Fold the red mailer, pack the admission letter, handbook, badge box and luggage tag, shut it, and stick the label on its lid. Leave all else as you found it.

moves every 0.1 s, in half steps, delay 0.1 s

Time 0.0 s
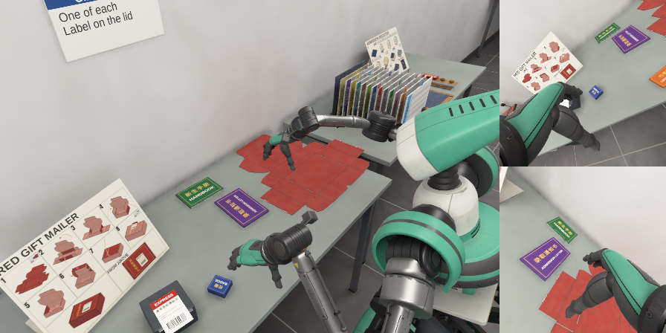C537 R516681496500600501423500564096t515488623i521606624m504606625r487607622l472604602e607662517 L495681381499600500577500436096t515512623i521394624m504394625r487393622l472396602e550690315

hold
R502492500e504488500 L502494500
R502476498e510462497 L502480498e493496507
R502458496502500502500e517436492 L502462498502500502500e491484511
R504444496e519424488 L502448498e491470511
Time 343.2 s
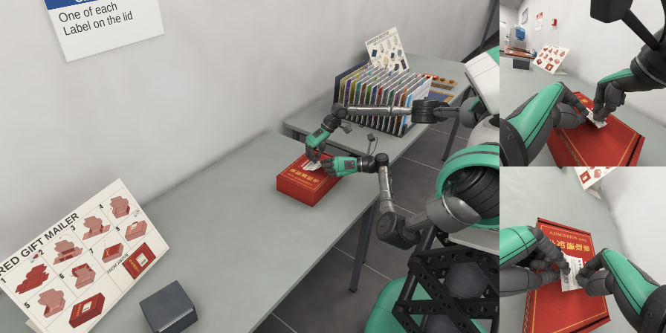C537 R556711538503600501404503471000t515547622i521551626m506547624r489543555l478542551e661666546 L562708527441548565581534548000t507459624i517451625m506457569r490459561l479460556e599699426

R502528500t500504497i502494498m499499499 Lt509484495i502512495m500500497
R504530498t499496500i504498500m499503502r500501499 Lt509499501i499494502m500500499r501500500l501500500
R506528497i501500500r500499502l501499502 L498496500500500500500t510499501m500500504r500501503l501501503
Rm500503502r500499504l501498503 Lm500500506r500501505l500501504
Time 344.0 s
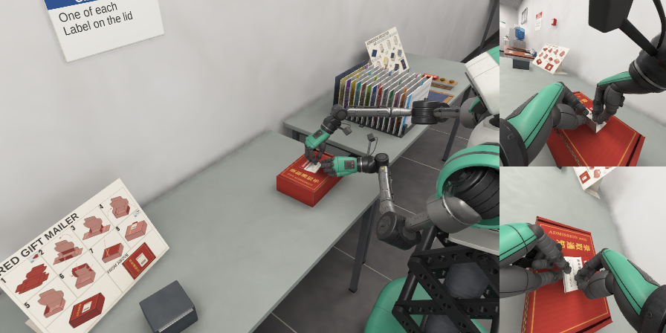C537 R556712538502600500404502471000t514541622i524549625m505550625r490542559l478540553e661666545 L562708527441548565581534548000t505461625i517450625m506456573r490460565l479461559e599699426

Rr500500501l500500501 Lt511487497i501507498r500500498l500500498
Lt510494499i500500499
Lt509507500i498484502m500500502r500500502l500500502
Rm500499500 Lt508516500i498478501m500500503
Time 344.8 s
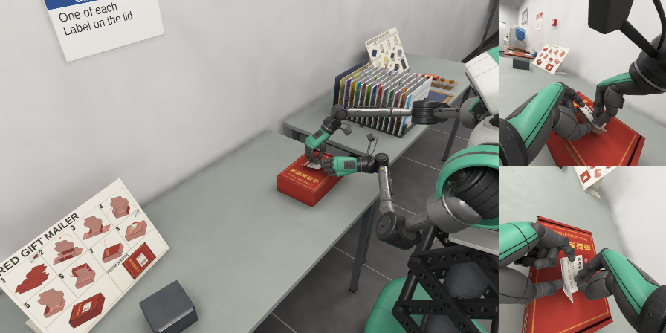C537 R556712538502600501404502471000t513540623i523546624m505549625r490542560l478540555e661666545 L562708527441548565581534548023t511480624i515428625m506456574r490459566l479461559e599699426

Rt503519493i499497498m500492496 Lt508502499
Rt505530486i497491495m499487492r500500499l501500499 L502496502493506505500t508500500
Rr500501497l501501498 L502494500485510513500t507498500
L502496498483510514500t505497500
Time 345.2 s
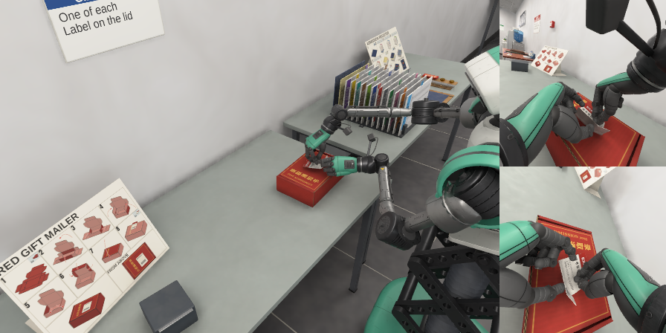C537 R556713539502600501404502471000t515545622i524544623m507548624r490542560l479540554e661666545 L562708528441548565581538545027t517484623i515428625m506456574r490459566l479461559e598699426

Rt503525487i496493496m497488493r500501497l500501498 L505498494487510511500t503496500
Rt503525487 L509498493489508509500t502495501
Rt503526487i495492496l500500499 L513498487493506507500t501495501
L517498486t500495500
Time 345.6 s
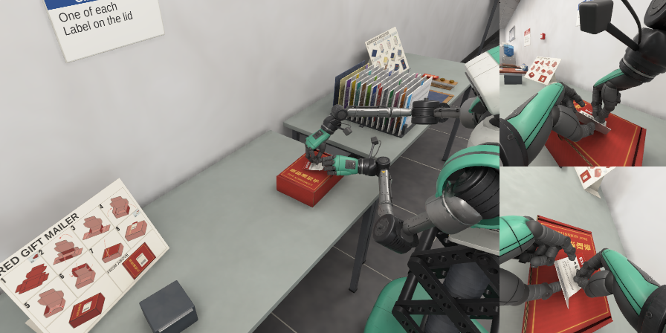C537 R556713538502600501404502471000t515546622i525544623m507548624r490543557l478542552e661666545 L563707526441550563579549536024t518481624i515428625m506456574r490459566l479461559e596699423

Rm498488492 L520500484
Ri496491495 L524498482500500498500t502495499
L526498478e500506484
L526496478t501496500
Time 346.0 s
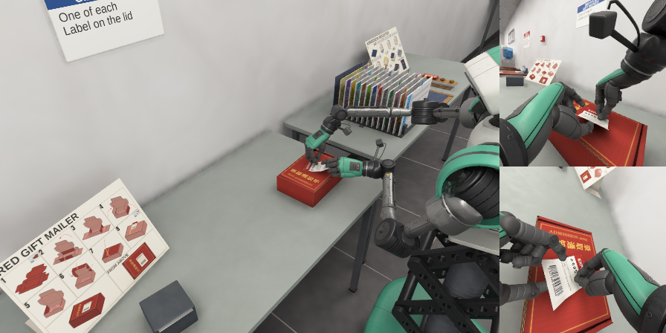C537 R556713538503600500404503471000t515547622i524545623m506548624r490543557l478541551e661666545 L567708523441550563579550535021t517478624i515428625m506456574r490459566l479461559e596701420

R502516500t504522488i495491496m499488493 L524496476498502500500t500498500
R502506502t504523487i495492496 L522486460493506505500
R504494500 L516474441487510511500t499500499i500499500
R521478492i495491495 L491462425480512516500t499501499
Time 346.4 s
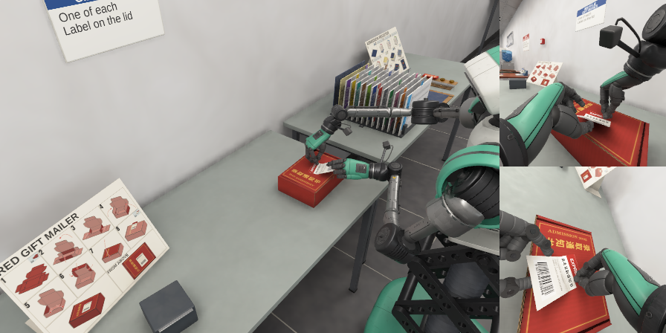C537 R556713538503600501404503471000t515548621i524546624m505548624r490543557l478541551e661666546 L571705517441550563579553532019t517476625i515428625m506456574r490459566l479461559e595702416

R538468480t502516492i498493497m499491495r500501498l500501498 L462456420476514520500t499503499i500498500e434478411
R549478471t501507496i499497499m499496498 L446454418476516522500t499503500e427462403
R547498466t500498500i500502501m501500500r499501498 L443454420476516522500t499504500i500498500e431452399
R530518477t499493502i500503501m502503502 L443454420476516522500t499504500e440444396
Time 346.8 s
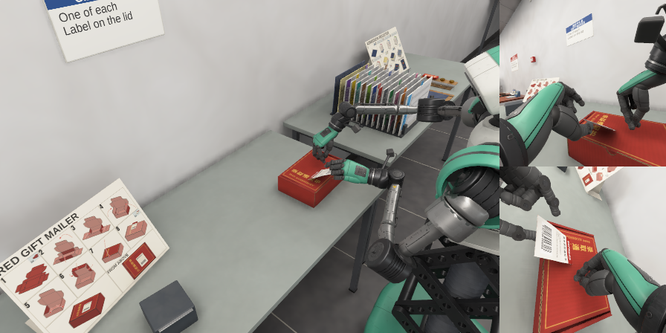C537 R564708534503600501404503471000t514550620i525547625m503547623r490544555l478542550e668666548 L564696501440552561573567513023t516479624i515426625m506456574r490459566l479461559e583698398

R513528491i501502501r500499502l501499502 L447456427476514522500t499503500e449438401
R500526500t498494501r500498504l501498503 L466472453485508515500
R498518500m500502501r500498504l501499504 L486490483
R502512500i500501500r500499503l500499503
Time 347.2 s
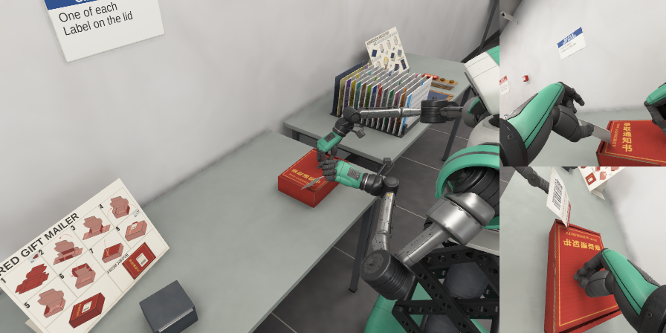C537 R566713531503600501404503471000t515548620i525549625m505548624r490542558l478541552e672667549 L556689488439553559564577498027t515483624i515425625m506456574r490459566l479461559e573687379

R504506502 L500500502500500500500
R502498502t497495501r500500501 Lt500500501
R500488500t497495501i501502501m500503502l501500501
R489480489t497495501i502503501
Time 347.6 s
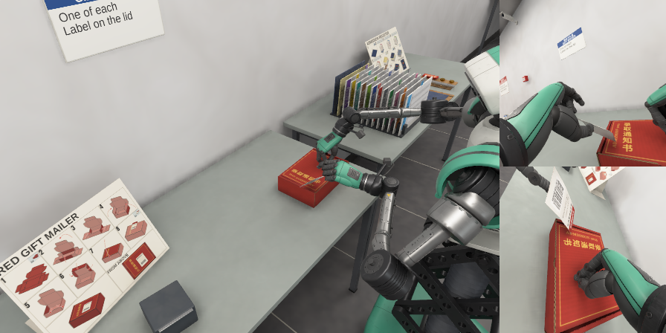C537 R567713532503600501404503471000t515546620i525548625m505547624r490541560l478540554e672668549 L556689488439553559564577498027t515483625i515425625m506456574r490459566l479461559e573687379

R480480478t497495501 Lt500499500
R473492467
R471502467m499504502 Lt500499500
R480510476t497495501 Lt500499500
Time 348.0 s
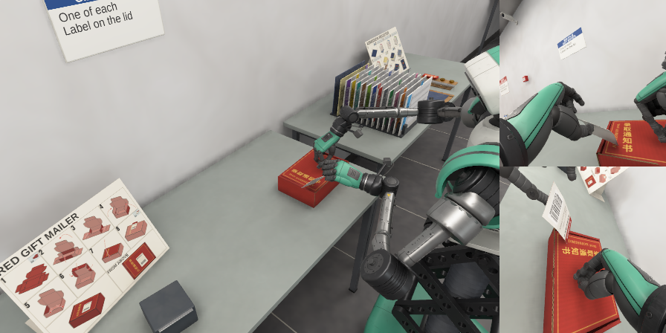C537 R563710527503600501404503471000t515546620i526550626m505547624r490541560l479540555e668667548 L556689488439553559564577498027t515482625i515425625m506456574r490459566l479461559e573687379

R493516491
R500518500
R502514502t499503499i499499500m500498499r500500501
R502510500t501516493i497493497m499493496r500500501 Lt500499499
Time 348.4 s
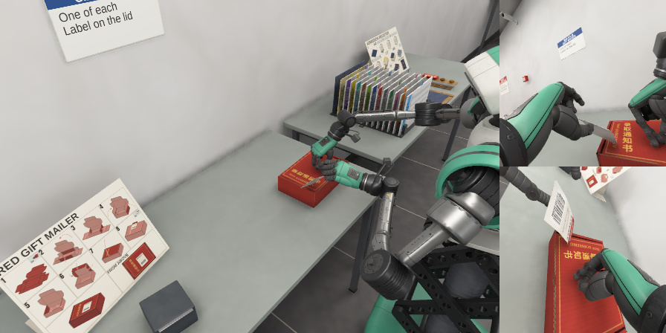C537 R561713525503600501404503471000t513542621i526550626m504550626r490541560l479540555e665669546 L556689488439553559564577498026t515482625i515425625m506456574r490459566l479461559e573687379

R502508502t502525487i495487494m500487492r500500498l500500499
R502498502t501516492i497492496m500492495l500501498
R502484502t498504498i498500500m499496499r500501497
R506456505t496495502i500504502m499500501r500501497l500501498 Lt500501500
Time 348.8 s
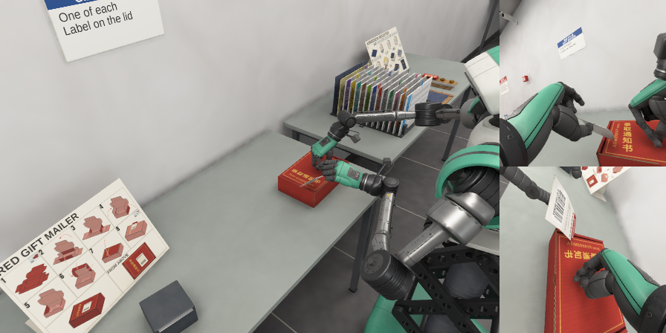C537 R561713525503600501404503471000t514551617i525544623m502547623r490542559l478541553e665669546 L556689489439553559564577498025t515481624i515425625m506456574r490459566l479461559e573687379

R511434509t498492503i501505502m501504502
R525434516t498490503i502504502m502505502r500499501l501499500
R536448522t497487504i501507502m501507502r500498504l500500503e530476521
R544464526t496480504i501513502m500514502r500500505l500499504e540478522
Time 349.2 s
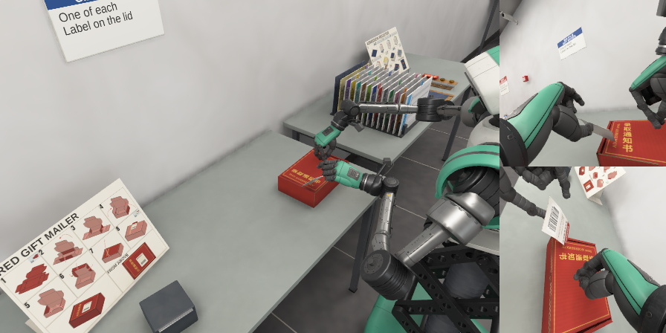C537 R564701527503600501404503471000t515548618i526551626m504549625r490542558l479541552e667665548 L555689488439553559564577498026t515481624i515425625m506456574r490459566l479461559e573687379

R546478527t496487503i500505500m500508501r500499504l500499503
R546486527t499490501i501509500m501509500r500500502l500499502
R546488525t501497501i500507499m501503499r500500502l500500502 Lt501501501
R546488525t502493501i500511499m501507499r500500502
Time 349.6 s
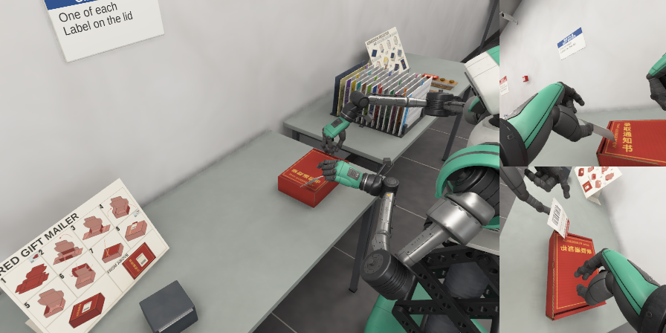C537 R573696533503600501404503471015t511531622i526558627m505562626r490541563l478540556e676662552 L556689489439553559564577498026t515481624i515425625m506456574r490459566l479461559e573687379

R546488525t502499501i499504499m501501499r500500502l501500502 Lt500500501
R546486525t502495501i499507500m501506500r500500502
R546488525t501497501i499504500m501503500
R546488525t501492501i499509500m500508500l500499501
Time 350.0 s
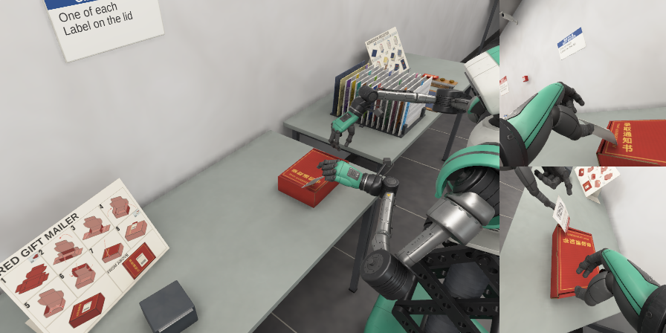C537 R583694538503600501404503471026t513526624i525567626m506568626r490541565l479540559e685660554 L556689488439553559564577498026t515482625i515425625m506456574r490459566l479461559e573687379

R546486525t501498500i499502499m500502500r500499501 Lt500500499
R546486525t501494500i500506499m500506500
R542488524t501492501i500508500m500508500
R527492515t501492500
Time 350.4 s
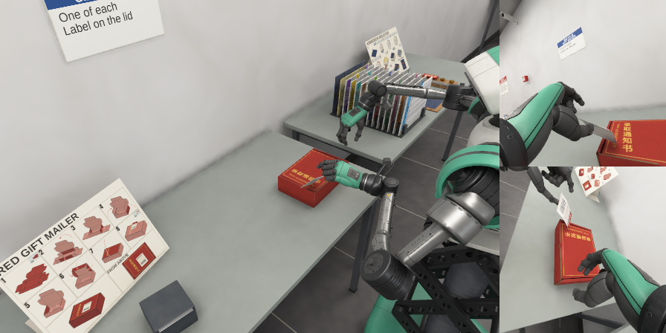C537 R592691543503600501404503471039t514520624i524574625m506574626r490540566l478539560e695657555 L556689488439553559564577498026t515482624i515425625m506456574r490459566l479461559e573687379

hold
Rt500498500
R500500500
hold
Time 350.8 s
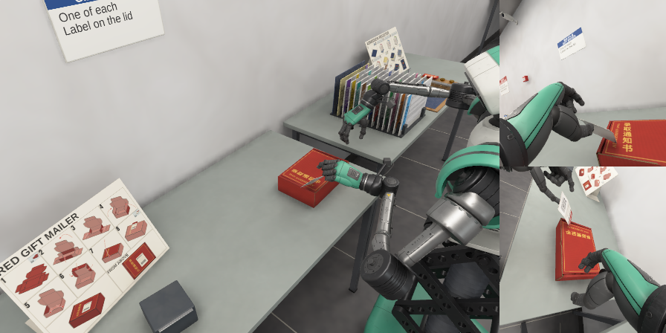C537 R594691544503600501404503471052t515513624i524580626m506580626r490540566l478539560e698656555 L556689488439553559564577498026t515482624i515425625m506456574r490459566l479461559e573687379

hold
R500500500 Lt499499500
hold
R492502501t500502500i500499500m500499500 L500494500
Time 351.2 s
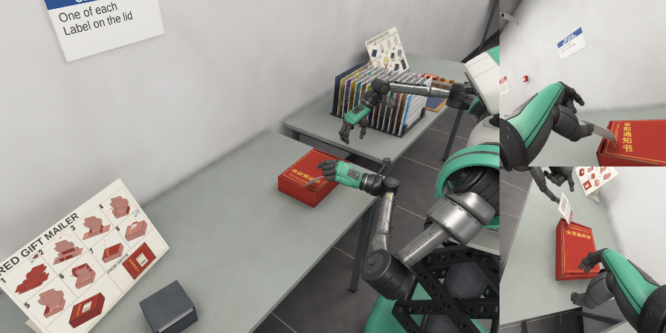C537 R595691544503600501404503471052t515513625i524580626m506580626r490540566l478539560e698656555 L556689488439553559564577498026t515481624i515425625m506456574r490459566l479461559e573687379

R474504503t500508499i499496499m500496499r500500499 L500484502
R457508506t500502500i500498500m500498500r500501500 L499474510
R451508507t500505500i500495500m500495500 L498472520504500498500
R451508509t500504500i500495500m500495500 L499478534506500497500
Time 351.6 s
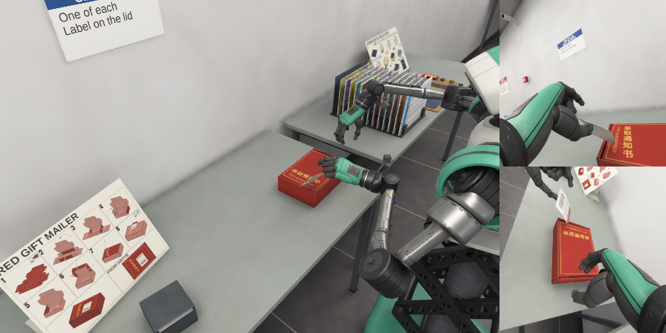C537 R589692545504600500404504471045t515517624i524577625m506577625r490540566l478539560e693658555 L555685490439553559564577498025t514481624i515425625m506456574r490459566l479461559e573687380

R453508510i500494500m500495500 L497488548511500495500t501501500
R453508508502502500500t500504500i500495500m500495500e454502496 L497496556513500495500e503512553
R453508508t500503500i500495500m500495500e456500496 L496500560515502495500t501501501e505510555
R451508507t500508500i500494500m500495500 L498502560513502495500e507510553
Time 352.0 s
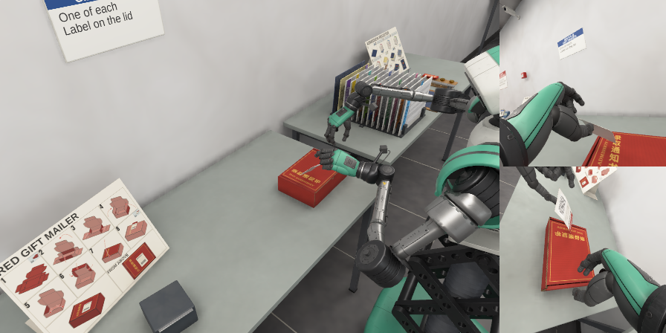C537 R579694547504600501404504472033t515522624i524570626m506570625r490541566l478539560e683659554 L555683500441550563567574504026t515482624i515425625m506456574r490459566l479461559e573689389

R453508508t500509500i500495500m500495500r500499500 L498502558513500493500e511512553
R453508508500500502500t500511500i500494500m500495500 L499504556513498493500
R453508508t500504500i500494500m500495500 L501504556515498493500
R453508508t500504500i500494500m501495500 L503506555515498495500
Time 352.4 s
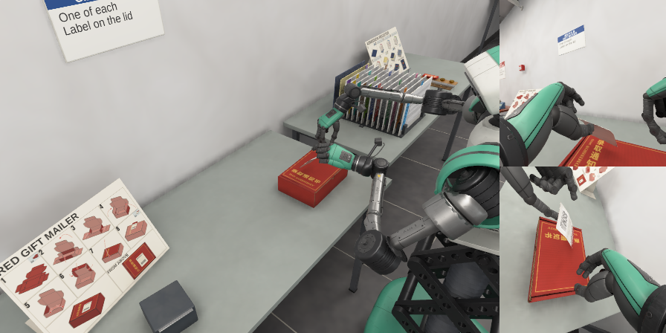C537 R569696549504600501404504472015t515533624i524563626m506564625r490540566l478539560e674660552 L554684512443546567570571511026t515482625i515425625m506456574r490459566l479461559e575692400

R451506507t500504500i500494500m501495500 L505510551513496495500t500499499
R461506506i500494500m500495500 L507512549511494495500
R480504504t500504500i500494500m500494500 L507512549513492493500e524502559
R496500502t500504500i500494500m500494500 L508510541511494495500t499500500
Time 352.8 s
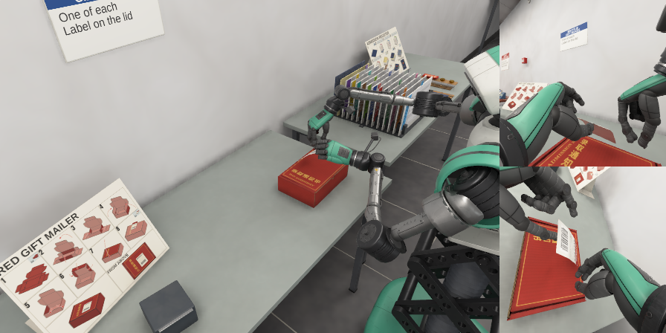C537 R560697550504600501404504472004t515537624i524555626m506557626r490540566l478539560e664660549 L555686523442542569572566520025t515481624i515425625m506456574r490459566l479461559e580694411

Rt500504500m500494500 L506504523
R500498498500502500500t500505500
Rt500509497i498495498m499495498r500501499l501500499
Rt501515494i498492497m499493496r500500497l501501498
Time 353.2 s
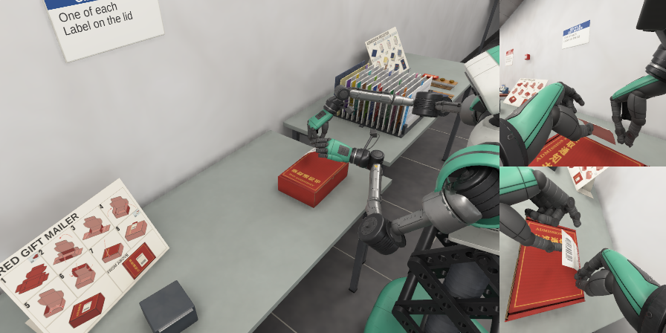C537 R560697550504600501404504473000t515541625i524551626m506551626r490540566l478539559e663660549 L556687527441541570573564524026t515481624i515425625m506456574r490459566l479461559e583694418

Rt501510496i499495498m500495497l501501497
Rt501503499i499498499m500498499r500500497 L502500500
Rr500500497l500500498
Rt500503499i499498499r500500497l500500498
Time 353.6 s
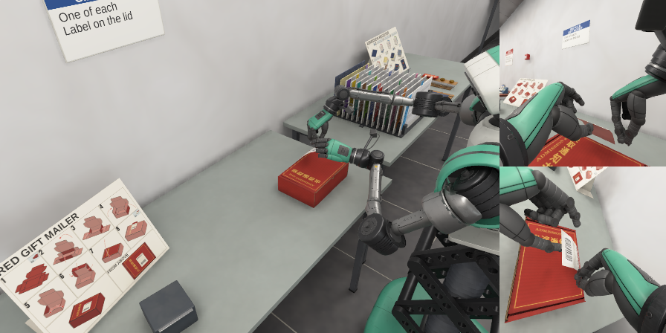C537 R560697550504600501404504473000t515542624i524550626m506550625r490540563l479540556e663660549 L556687527441541570573564523026t515481624i515425625m506456574r490459566l479461559e583694418

Rr500501498
hold
Lt501501500
hold
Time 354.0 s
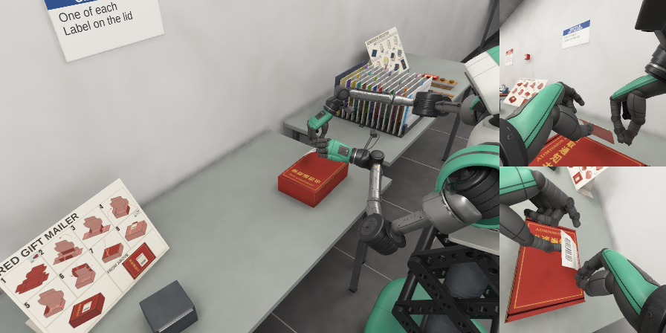C537 R560697550504600501404504473000t515542624i524550625m506550625r491541560l479540555e663660549 L556687527441541570573564523026t515481624i515425625m506456574r490459566l479461559e583694418

hold
hold
hold
hold
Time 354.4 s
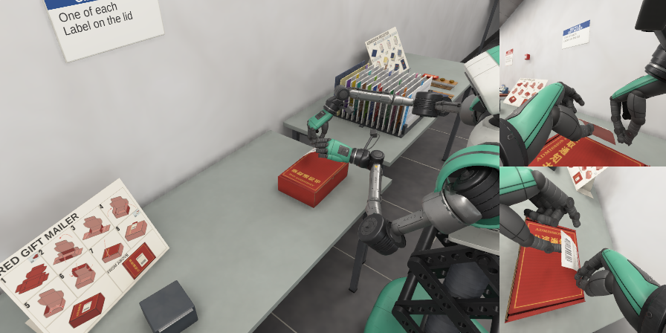C537 R560697550504600501404504473000t515542624i524550625m506550625r491541560l479540555e663660549 L556687527441541570573564523027t515482624i515425625m506456574r490459566l479461559e583694418

hold
Lt500499500
hold
Lt499499500
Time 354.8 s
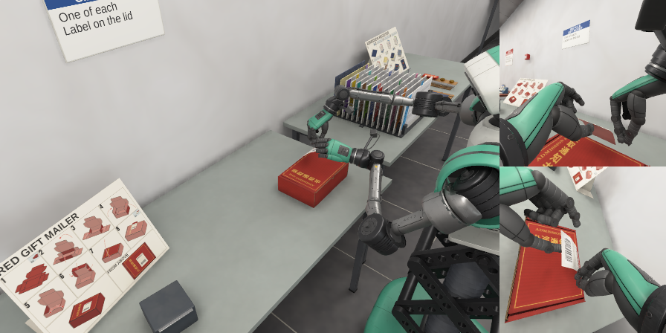C537 R560697550504600501404504473000t515542624i524550625m506550625r491541560l479540555e663660549 L556687527441541570573564523026t515482624i515425625m506456574r490459566l479461559e583694418

hold
hold
hold
hold
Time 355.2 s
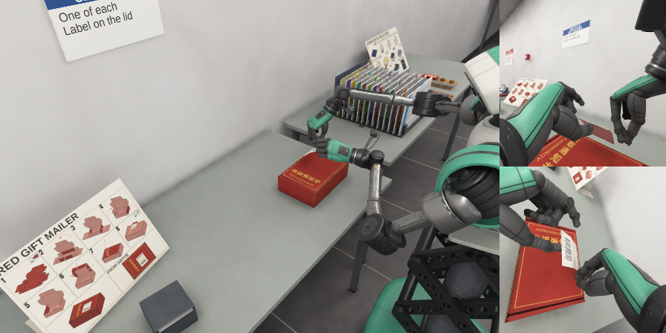C537 R560697550504600501404504473000t515542624i524550625m506550625r491541560l479540555e663660549 L556687527441541570573564523026t515481624i515425625m506456574r490459566l479461559e583694418

hold
hold
L500518496502500498500
L503536492
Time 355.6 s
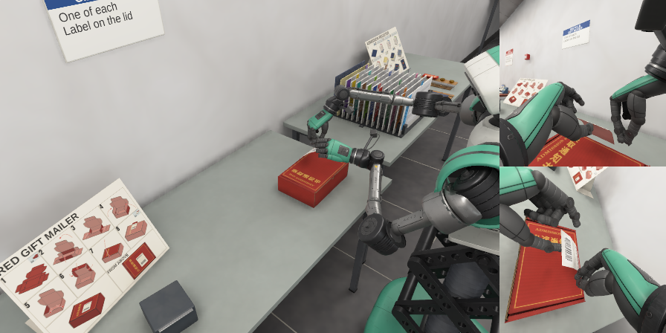C537 R560697550504600501404504473000t515542624i524550625m506550625r491541560l479540555e663660549 L556687527441541570573564524026t515481624i515425625m506456574r490459566l479461559e583694418

L505544490504500498500
L509540489
L511536487t501501500
R500502498 L513532487498500498500
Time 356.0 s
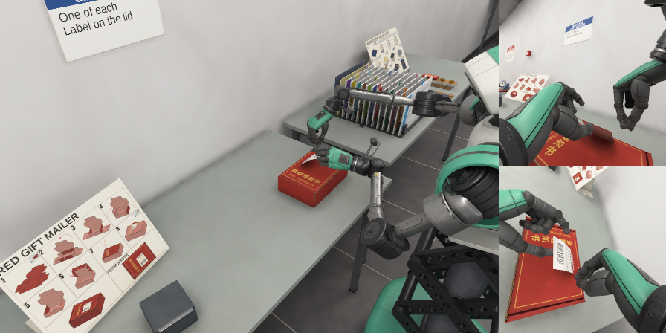C537 R560697550504600501404504473000t515542624i524550625m506550625r491541560l479540555e663660549 L557696525442540571573563525026t515481624i515425625m506456574r490459566l479461559e585696415

R489512489 L513530489
R478524478 L511528491498500498500e503504494
R471530471 L507528491498500496500
R471530471 L505526492496500496500
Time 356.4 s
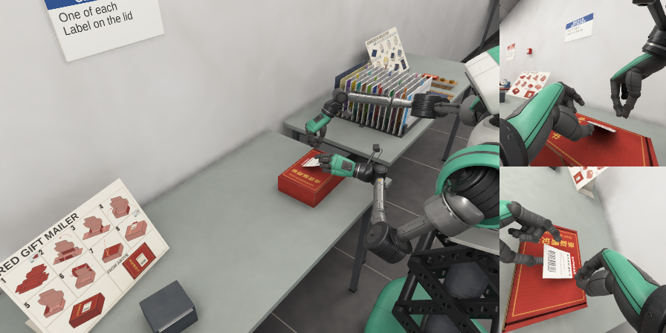C537 R557700547504600501404504473000t515542624i524550625m506550625r491541560l479540555e661661548 L559702523442542570574562524026t515482624i515425625m506456574r490459566l479461559e587698413

R471530471 L507526495496500496500
R475530471 L506520497496500498500t500499500
R482530478 L504512498498500498500
R493530491
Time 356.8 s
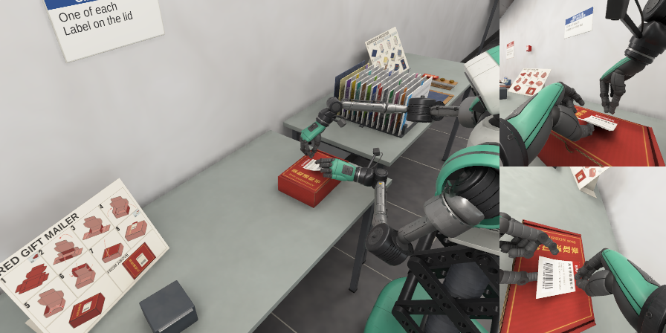C537 R551707541504600501404504473000t515542624i524550625m506550625r491541560l479540555e656663544 L560707522443545569576561523026t515482624i515425625m506456574r490459566l479461559e587699412

R498528498
R500524500 Lt499500500
R500522500
R500518500
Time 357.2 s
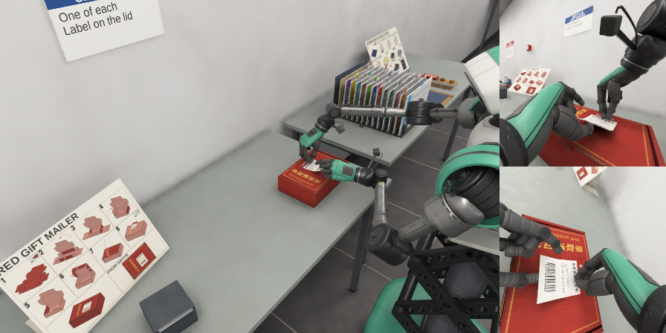C537 R550712541503600501404504473000t515542624i524550625m506550625r491541560l479540555e655665543 L561708522443545569576561523026t515481624i515425625m506456574r490459566l479461559e588699412

R502520500t501509497i499496499m500496498
R502522500t503521491i497491496m499491495
Rt504531484i496486493m499486492r499501498l500501499
Rl500501498
